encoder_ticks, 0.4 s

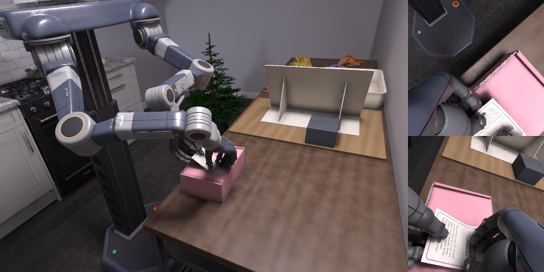R joints 24 61 -70 57 89 -75 -47, 537 -67 98, -23 1 -97, 26 96 -5, 20, tips 15 29 124, 21 64 125, 4 64 125, -12 63 121, -28 67 109. L joints -11 64 -77 69 48 -102 -106, 472 -55 111, 73 15 -66, 68 -17 72, 0, tips 16 -39 124, 21 -52 125, 5 -48 125, -13 -47 121, -28 -64 109. Torso joints 684. Base. Camera 894 -645 587, -49 72 -49, 85 52 -8
2324,2746,1254,2693,3059,1193,1511,20,15,29,124,21,64,125,4,64,125,-12,63,121,-28,67,109,1921,2771,1174,2836,2589,891,838,0,16,-39,124,21,-52,125,5,-48,125,-13,-47,121,-28,-64,109,684,0,0,2048

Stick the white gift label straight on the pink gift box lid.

2314,2744,1251,2668,3060,1190,1504,24,15,29,125,21,64,126,4,71,128,-15,76,124,-28,67,109,1922,2772,1175,2833,2590,892,835,0,15,-53,119,20,-46,122,4,-41,122,-13,-47,121,-27,-64,109,684,0,0,2048
